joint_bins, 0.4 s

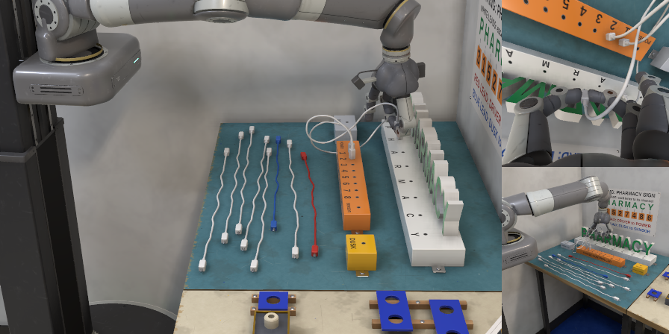R joints 23 78 68 67 136 -82 128, 759 121 925, 5 9 -99, -40 91 7, 6, tips 0 -17 157, 30 96 176, 0 13 159, -30 95 176. Torso joints 838. Base. Camera 768 -1593 1660, -18 88 -44, 98 18 -3

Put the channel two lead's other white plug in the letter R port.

116 147 124 96 123 129 118 0 128 128 128 128 128 128 128 128 128 128 128 128 127 128 128 128
